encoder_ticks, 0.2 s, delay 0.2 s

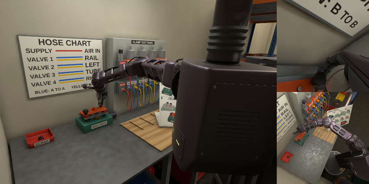R joints 93 66 -118 63 63 -67 96, 479 -586 123, 0 1 -100, 7 -100 -1, 25, tips 12 19 105, 20 56 105, 6 57 105, -8 33 52, -17 33 47. Torso joints 735. Base. Camera 203 325 497, 4 -95 -30, -100 -5 4
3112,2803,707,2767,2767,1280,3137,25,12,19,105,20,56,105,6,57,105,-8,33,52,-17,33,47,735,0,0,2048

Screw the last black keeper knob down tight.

3073,2673,698,2554,2888,1148,3277,9,14,34,101,19,50,103,5,52,102,-8,33,49,-17,33,44,733,0,0,2048
